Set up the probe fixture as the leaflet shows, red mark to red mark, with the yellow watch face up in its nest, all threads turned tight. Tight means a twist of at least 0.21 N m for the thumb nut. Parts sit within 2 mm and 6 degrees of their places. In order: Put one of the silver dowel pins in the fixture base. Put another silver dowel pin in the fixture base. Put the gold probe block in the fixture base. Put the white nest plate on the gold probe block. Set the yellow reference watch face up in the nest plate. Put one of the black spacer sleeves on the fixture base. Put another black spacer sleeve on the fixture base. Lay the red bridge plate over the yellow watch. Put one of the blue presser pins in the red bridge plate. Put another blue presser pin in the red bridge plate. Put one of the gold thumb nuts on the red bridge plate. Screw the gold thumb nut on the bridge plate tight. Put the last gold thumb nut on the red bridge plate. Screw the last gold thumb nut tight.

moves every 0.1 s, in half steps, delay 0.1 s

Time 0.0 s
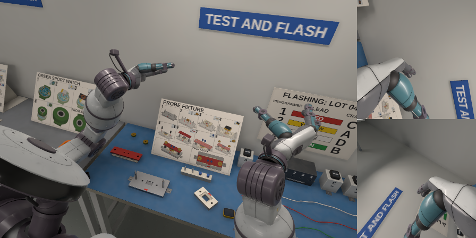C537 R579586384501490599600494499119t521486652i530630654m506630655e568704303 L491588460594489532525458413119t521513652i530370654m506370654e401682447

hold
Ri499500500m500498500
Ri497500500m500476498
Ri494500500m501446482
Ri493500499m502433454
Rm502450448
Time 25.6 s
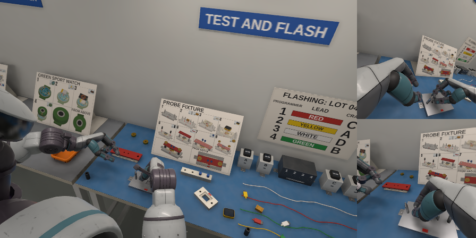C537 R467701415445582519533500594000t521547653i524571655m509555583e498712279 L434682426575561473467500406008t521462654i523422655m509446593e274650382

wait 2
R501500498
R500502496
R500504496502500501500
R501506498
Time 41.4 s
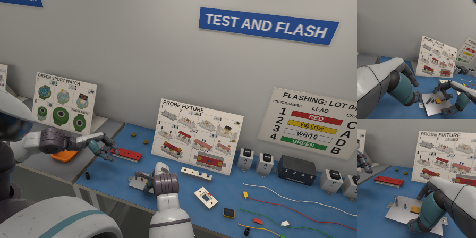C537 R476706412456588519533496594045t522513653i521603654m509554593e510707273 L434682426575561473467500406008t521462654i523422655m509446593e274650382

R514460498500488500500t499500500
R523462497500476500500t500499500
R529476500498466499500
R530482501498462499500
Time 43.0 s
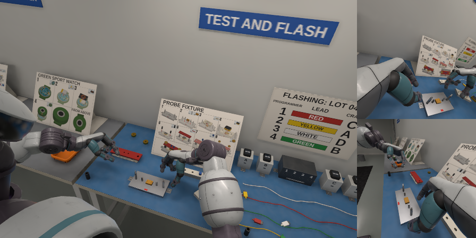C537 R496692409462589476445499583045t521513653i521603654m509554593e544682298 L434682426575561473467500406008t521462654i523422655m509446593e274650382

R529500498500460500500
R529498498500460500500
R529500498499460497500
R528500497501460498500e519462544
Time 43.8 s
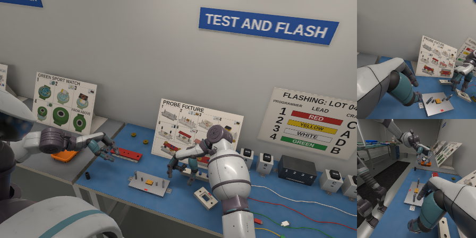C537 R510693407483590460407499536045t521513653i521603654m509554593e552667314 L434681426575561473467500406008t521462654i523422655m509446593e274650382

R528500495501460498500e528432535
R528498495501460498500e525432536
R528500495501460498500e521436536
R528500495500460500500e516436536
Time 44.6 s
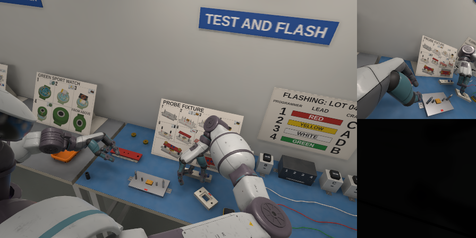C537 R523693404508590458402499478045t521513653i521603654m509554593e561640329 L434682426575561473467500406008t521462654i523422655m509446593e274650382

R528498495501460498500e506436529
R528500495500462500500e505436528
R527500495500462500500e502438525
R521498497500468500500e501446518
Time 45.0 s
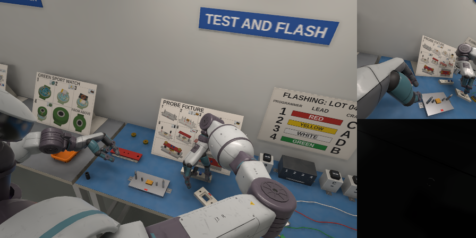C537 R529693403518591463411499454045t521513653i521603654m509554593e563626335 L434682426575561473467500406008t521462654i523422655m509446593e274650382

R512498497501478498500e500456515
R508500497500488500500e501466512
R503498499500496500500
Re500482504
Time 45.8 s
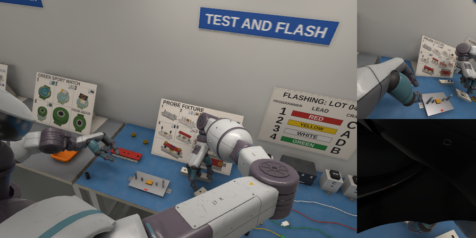C537 R533693402526591467422499437045t521513653i521603654m509554593e563614339 L434682426575561473467500406008t521462654i523422655m509446593e274650382

hold
R506526492501502498500e502490501
R512550483e503492497
R517562477501504498500e504510495
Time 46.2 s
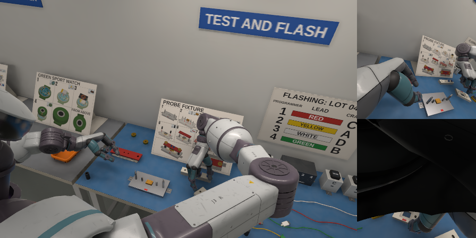C537 R534694402526591468422500437045t521513653i521603654m509554593e563613339 L434682426575561473467500406008t521462654i523422655m509446593e274650382

R517562477
R515552481
R510536487500500500500
R505518494
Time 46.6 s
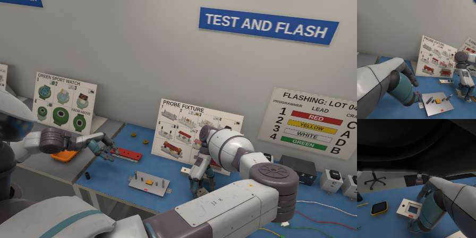C537 R537707397526591467421500439045t521513653i521603654m509554593e564616337 L434682426575561473467500406008t521462654i523422655m509446593e274650382

hold
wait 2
Rt500502500i500498500
Rt500505500i500495500
hold
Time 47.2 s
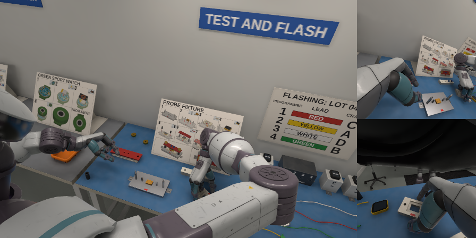C537 R538709397526591467421500439046t522513653i521603654m509554593e564617337 L434682426575561473467500406008t521462654i523422655m509446593e274650382

Ri500495500
Rt499505500i500495500
Ri500495500
Ri500495500
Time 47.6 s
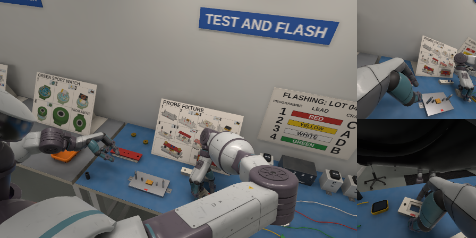C537 R538709397526591467421500439040t522516653i522598654m509554593e564617337 L434682426575561473467500406008t521462654i523422655m509446593e274650382

Rt499504500i500495500
Rt499504500i500501500
Rt499504500i500501500
Rt499505500
hold
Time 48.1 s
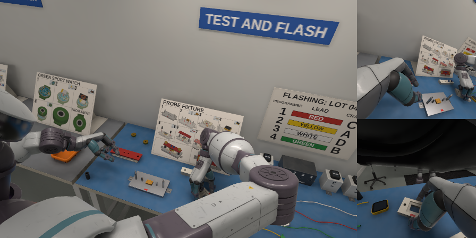C537 R538709397526591467421501439035t522520654i522596655m509554593e564617337 L434682426575561473467500406008t521462654i523422655m509446593e274650382

Rt499505500
Rt499505500
hold
Rt499505499i500495500m500500499
Rt500510498i501490499m500499496
Rt500515497i501485498
R501498498m500500496
R503480499t500514498i502485498m500500496
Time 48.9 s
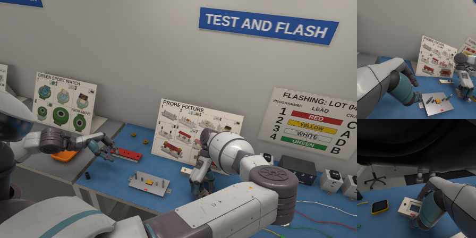C537 R538709397526591467421500439031t522523653i522595655m509554590e564617337 L434682426575561473467500406008t521462654i523422655m509446593e274650382

R502456501500502500500m500500496e507474494
R495440502500510500500m500500496e510468492
R488436503500520500500e512472483
R484442506500530500500t501514498m500500496e514480480
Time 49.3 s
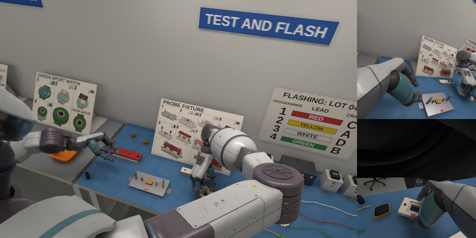C537 R538701397525591466419500441030t521524653i522594655m509554585e565613335 L434681426575561473467500406008t521462654i523422655m509446593e274650382

R483442508500536500500e515478476
R482448505499540502500m500500496e517482473
R481444507499540502500e517482468
R482444505499540502500e517482468
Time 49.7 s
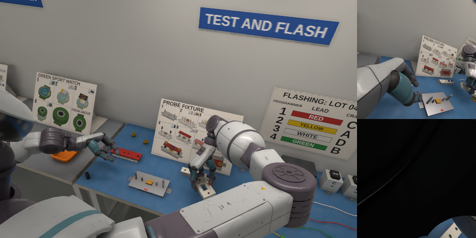C537 R534691398518591462409501458030t521523653i522594655m509554582e568609330 L434682426575561473467499406008t521462654i523422655m509446593e274650382

R480446504500540500500m500502499e518480466
R482446505500540500500e518480460
R482446505501540503500e518480456
R482444505501540503500e518480456
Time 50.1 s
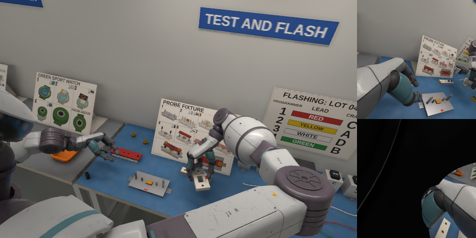C537 R529678399506591458401501489031t521523653i522594655m509556579e572604323 L434682426575561473467500406008t521462654i523422655m509446593e274650382

R480444504501540503500e517480457
R479452503499540502500e516482455
R476456504500542500500e515484452
R468466507502542501500e514488456
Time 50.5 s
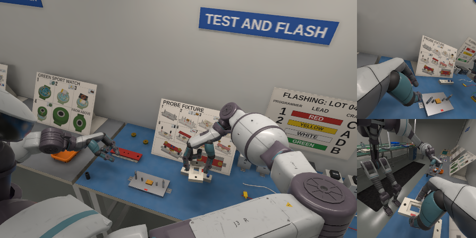C537 R524667400493591458402501518031t521523653i522594655m509556579e575600315 L434682426575561473467500406008t521462654i523422655m509446593e274650382

R461476509502540501500e511490461
R454488510501540503500e510494465
R448494512501540503500e509494467
R447500511502540501500
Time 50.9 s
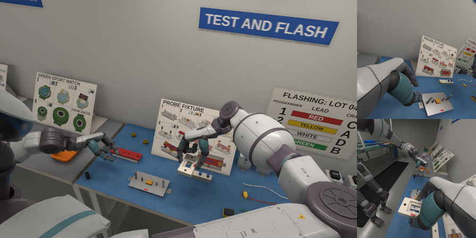C537 R516661402482591462411501545031t521523653i522594655m509556579e577598307 L434682426575561473467500406008t521462654i523422655m509446593e274650382

R445500510502540501500
R445500510502540501500
R445502510502540501500t502514498e505486476
R447504511502540501500e504482477
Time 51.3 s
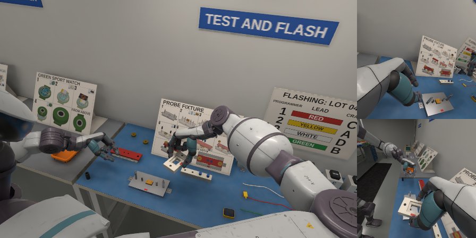C537 R504661405472591468427501569031t521523653i522594655m509556579e579596302 L434682426575561473467500406008t521462654i523422655m509446593e274650382

R449508510502542501500e503480479
R453520507502542501500e502482486
R458528505503540499500e502480492
R465538504503540499500e498478499
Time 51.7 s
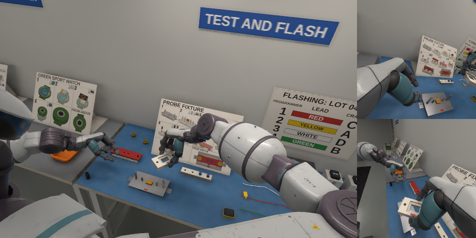C537 R493663407464591478450501587031t522523653i522594655m509556579e579592299 L434682426575561473467500406008t521462654i523422655m509446593e274650382

R472544505503540499500e499476502
R476548504502538501500e498478508
R478550501502536501500e496498514
R477544503503536499500e498532508
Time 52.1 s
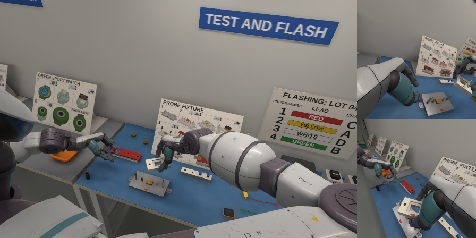C537 R487672409459591489477502597031t522523653i522594655m509556579e578588300 L434682426575561473467499406008t521462654i523422655m509446593e274651382

R474552499501536498500e503568503
R475556502501538498500
R476554504503540499500
R474554504503540499500
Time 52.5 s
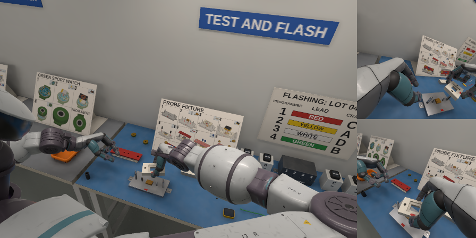C537 R482682409458591499502502600031t522523653i522594655m509556579e578599301 L434682426575561473467499406008t521462654i523422655m509446593e274650382

R474556504503540499500
R479552503503532499500
R486550502503520499500
R494536499501510498500
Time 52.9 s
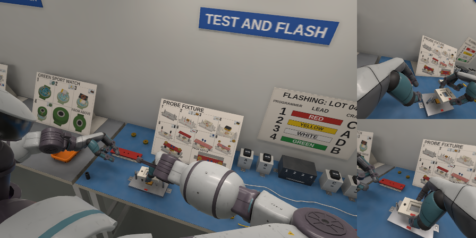C537 R477693411459591511528501596031t522523653i522594655m509556579e576617305 L434682426575561473467500406008t521462654i523422655m509446593e274650382

R498520499
hold
hold
hold
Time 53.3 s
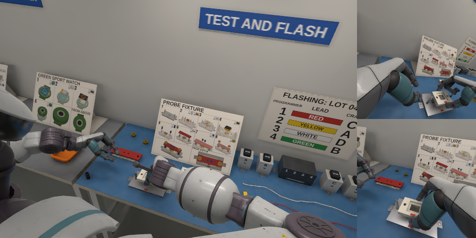C537 R476698411461591513533501594031t522523653i522594655m509556579e575622305 L434682426575561473467500406008t521462654i523422655m509446593e274650382

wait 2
R501504498501500503500
R501506498
R503508499
R502506501
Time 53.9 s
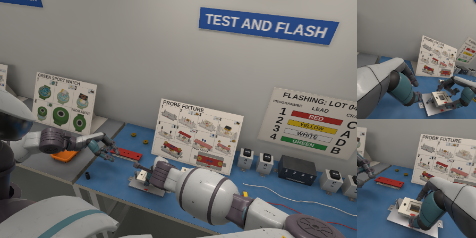C537 R476699411460591514533500595031t522523653i522594655m509556579e575622305 L434682426575561473467500406008t521462654i523422655m509446593e274650382

R500508500
R500508500
R500512500
R500514500
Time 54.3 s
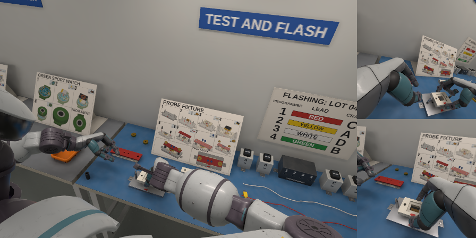C537 R476700411460590513533500595031t522523653i522594655m509556579e575623304 L434682426575561473467500406008t521462654i523422655m509446593e274650382

R500520500
R500524500
R498520499
R500510500
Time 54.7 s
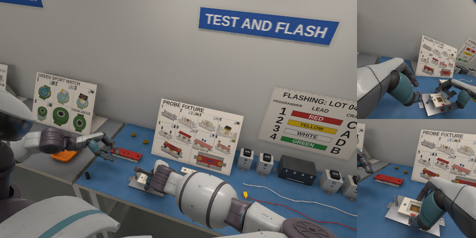C537 R476704411460591514533500595031t522523653i522594655m509556579e574626304 L434682426575561473467500406008t521462654i523422655m509446593e274650382

R500504500
hold
hold
Rt500507499i500493499
